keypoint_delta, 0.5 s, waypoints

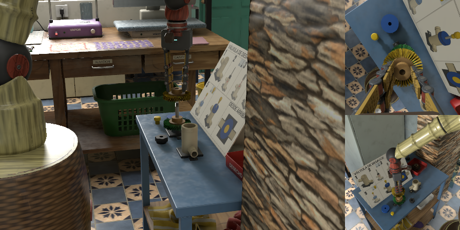R 10 420 1511, -1 100 -2, 97 0 -26, 34. Camera 588, 0 33 94, 100 1 0

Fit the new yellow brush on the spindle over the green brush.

R499506497513501499490501505
